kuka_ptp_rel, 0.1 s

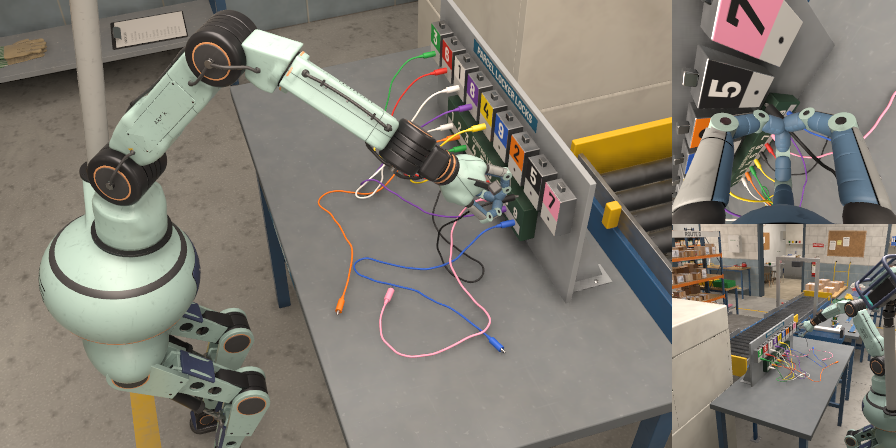R joints 35 26 85 59 33 105, 614 -310 1037, 71 -1 -70, -70 1 -71, 1, tips 0 -7 131, 8 3 133, -10 4 133. Torso joints 218. Base. Camera 71 -1322 2088, 16 70 -70, 96 -28 -6

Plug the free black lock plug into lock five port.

PTP_REL {A1 -0.62, A2 0.22, A3 -0.11, A4 0.30, A5 -1.35, A6 0.58}
GRIP(0.0)
